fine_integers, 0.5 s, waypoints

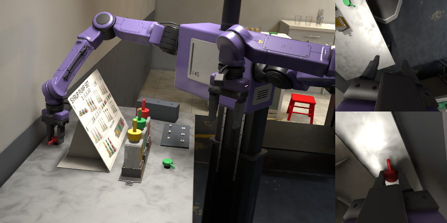R 459 -470 28, 0 0 -100, 40 -91 0, 36. L 340 239 327, 0 0 -100, -15 99 0, 64. Base. Camera 1155 822 705, -67 -66 -35, -72 69 8
45917,-46973,2774,-30735,-6498,-1,3627,34044,23937,32740,2350,-31325,-8,6430,0,0,0

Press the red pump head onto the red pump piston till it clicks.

45744,-46748,16928,-30741,-6499,8,2645,34011,23952,32749,2350,-31329,-5,6430,1,2,-1
